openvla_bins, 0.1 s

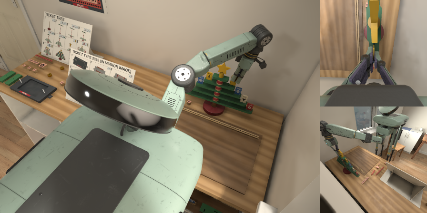R 371 -135 1145, -15 62 77, 45 -65 62, 2. Base. Camera 986, 0 -69 -73

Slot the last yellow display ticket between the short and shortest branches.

127 129 131 129 128 127 1 128 128 128
